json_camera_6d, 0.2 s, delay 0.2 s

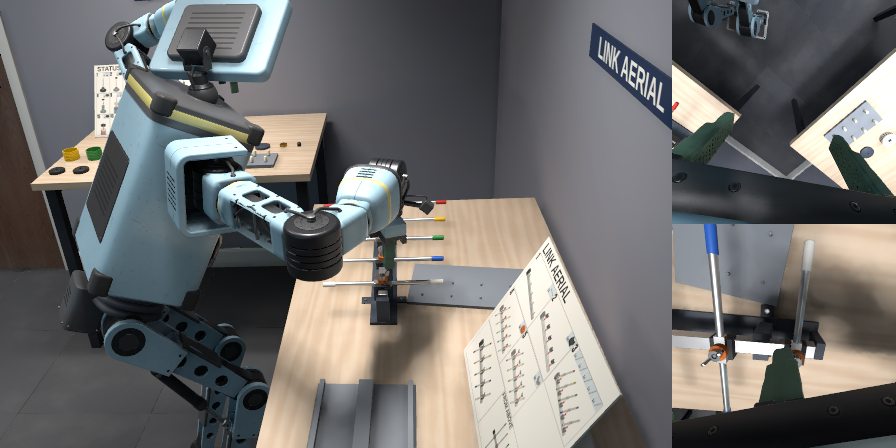R 116 85 1446, 6 88 47, 24 44 -86, 0. L -311 -404 1903, 7 89 46, -43 -39 81, 110. Base. Camera 1628, -7 -89 -46
{"right": {"position": [0.116, 0.085, 1.446], "rotation": [0.968, -0.167, 0.185, 0.241, 0.440, -0.865], "gripper": 0.000}, "left": {"position": [-0.311, -0.404, 1.903], "rotation": [-0.898, 0.256, -0.357, -0.434, -0.386, 0.814], "gripper": 0.110}, "base": [0.000, 0.000, 0.000]}

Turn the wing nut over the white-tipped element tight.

{"right": {"position": [0.100, 0.087, 1.431], "rotation": [0.968, -0.167, 0.186, 0.242, 0.438, -0.866], "gripper": 0.027}, "left": {"position": [-0.312, -0.404, 1.904], "rotation": [-0.898, 0.256, -0.357, -0.434, -0.386, 0.814], "gripper": 0.110}, "base": [0.000, 0.000, 0.000]}
